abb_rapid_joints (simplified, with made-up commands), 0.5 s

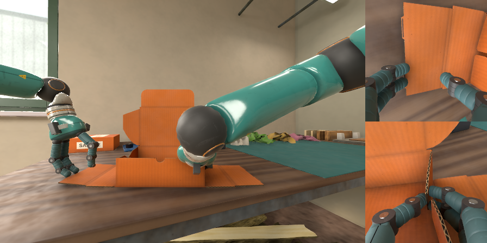R joints 114 41 -99 120 -157 95 30, 562 -36 35, 87 -4 -49, -7 -100 -3, 0, tips 0 -5 145, 12 10 145, -12 10 146. L joints 89 84 -60 94 -69 76 -62, 532 293 36, -1 -36 -93, -1 -93 36, 44, tips 0 29 145, 12 -31 147, -12 -34 147. Torso joints 367. Base. Head 0 0. Camera 180 0 163, 100 0 0, 0 -100 0
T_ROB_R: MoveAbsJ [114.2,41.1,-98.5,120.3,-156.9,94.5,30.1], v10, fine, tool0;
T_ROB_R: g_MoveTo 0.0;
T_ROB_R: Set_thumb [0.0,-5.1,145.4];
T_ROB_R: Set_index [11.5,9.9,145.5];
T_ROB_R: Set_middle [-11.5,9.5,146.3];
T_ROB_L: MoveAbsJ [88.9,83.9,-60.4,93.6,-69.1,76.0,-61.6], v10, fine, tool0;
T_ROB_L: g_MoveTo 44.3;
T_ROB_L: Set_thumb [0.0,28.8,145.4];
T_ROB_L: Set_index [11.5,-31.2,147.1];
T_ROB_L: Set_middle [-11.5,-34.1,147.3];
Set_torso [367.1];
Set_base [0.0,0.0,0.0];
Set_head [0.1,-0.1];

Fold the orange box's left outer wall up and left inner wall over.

T_ROB_R: MoveAbsJ [113.3,39.6,-100.6,117.6,-159.1,94.8,30.1], v30, fine, tool0;
T_ROB_R: Set_thumb [0.0,8.2,138.9];
T_ROB_R: Set_index [11.5,-0.8,142.1];
T_ROB_R: Set_middle [-11.5,0.3,142.5];
T_ROB_L: MoveAbsJ [101.4,75.8,-64.5,98.7,-83.2,89.8,-43.5], v100, fine, tool0;
T_ROB_L: g_MoveTo 29.3;
T_ROB_L: Set_thumb [0.0,28.1,145.5];
T_ROB_L: Set_index [11.5,-27.3,146.7];
T_ROB_L: Set_middle [-11.5,-20.3,144.9];
Set_base [0.0,-0.1,0.0];
